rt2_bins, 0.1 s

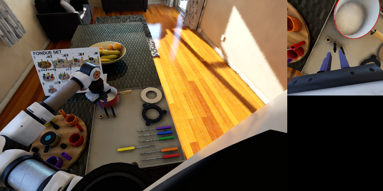R 717 -61 866, 0 0 -100, 39 -92 0, 24. Base. Camera 237 -39 1435, 57 -33 -76, -50 -87 0

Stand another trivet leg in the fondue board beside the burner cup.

0 128 128 126 128 128 128 199 128 128 128
